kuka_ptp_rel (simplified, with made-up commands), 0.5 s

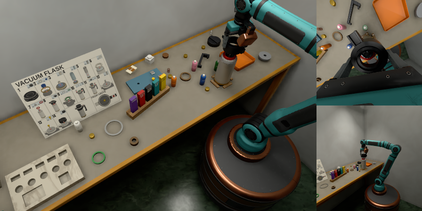R joints -12 -27 114 -1 93 -156, 373 62 262, 1 -1 -100, -20 -98 1, 95. Camera -295 839 1017, 53 -28 -80, -46 -89 1

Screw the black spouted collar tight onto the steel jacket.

PTP_REL {A1 -1.22, A2 -0.56, A3 1.25, A4 0.08, A5 -0.88, A6 -1.62}
GRIP(85.3)
